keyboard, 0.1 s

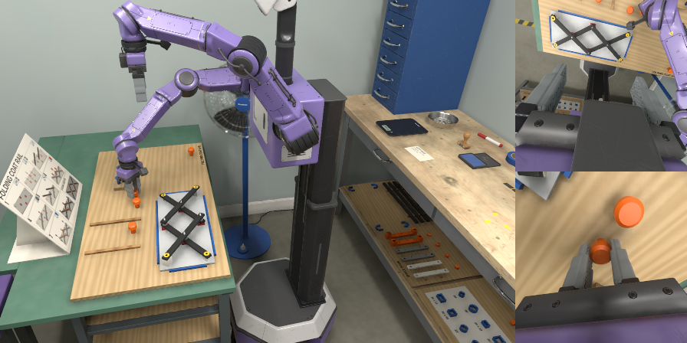R -471 952 1309, 0 100 0, -46 0 -89, 28. L -342 472 1165, 0 100 0, -24 0 97, 94. Base. Camera 1001, 1 54 84, 100 -2 0

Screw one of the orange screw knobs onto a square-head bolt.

R> r7 x28
